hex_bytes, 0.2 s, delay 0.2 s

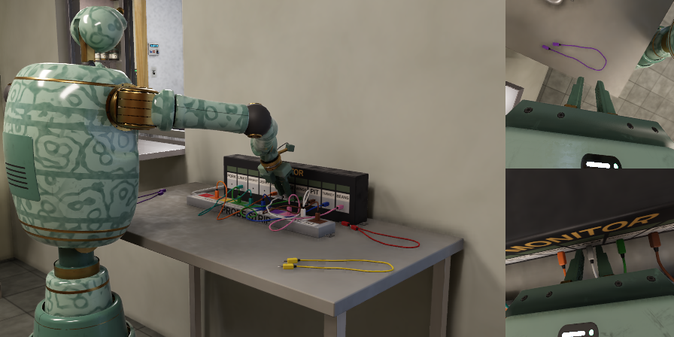R 110 421 1892, 36 86 37, 72 0 -69, 23. L -513 227 2079, 25 96 -15, -51 0 -86, 23. Base. Camera 1311, 0 18 98, 100 0 0

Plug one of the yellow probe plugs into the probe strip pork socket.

87480863C83A7976DDCAA800800800800800800CAA800800800
